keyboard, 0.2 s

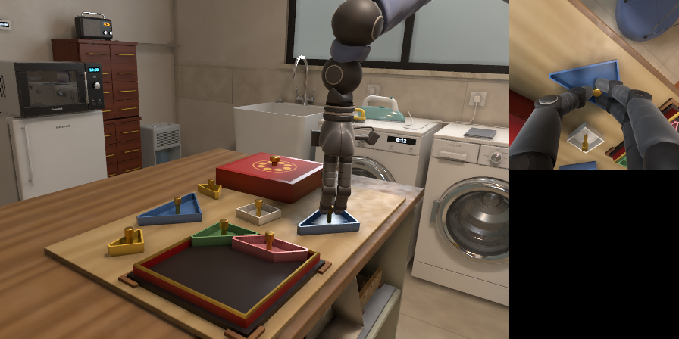R 169 293 777, 0 100 0, -3 0 -100, 2, tips 0 -13 177, 15 11 178, -15 13 178. Camera 352, 1 28 96, 100 -3 0

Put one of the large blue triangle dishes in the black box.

> r1 x2 middle 0 -1 0
